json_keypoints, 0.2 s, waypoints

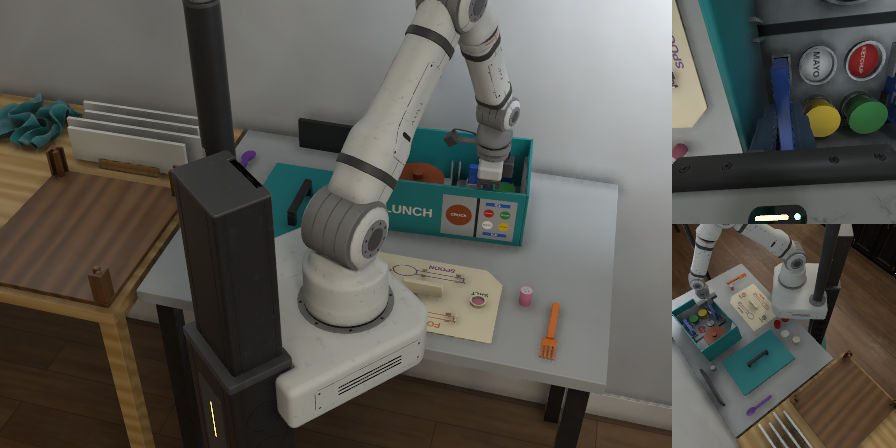R 526 159 87, 0 1 -100, 72 70 0, 15. Base. Camera -532 -896 1177, 43 66 -62, 84 -55 -1
{"arm": {"points": [526.8, 158.5, 206.6, 513.9, 146.9, 86.5, 539.1, 171.3, 86.6]}, "base": [0.0, 0.0, 0.000]}

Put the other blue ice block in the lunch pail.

{"arm": {"points": [526.9, 158.7, 202.1, 516.9, 149.9, 82.1, 536.3, 168.6, 82.2]}, "base": [0.2, 0.0, 0.000]}
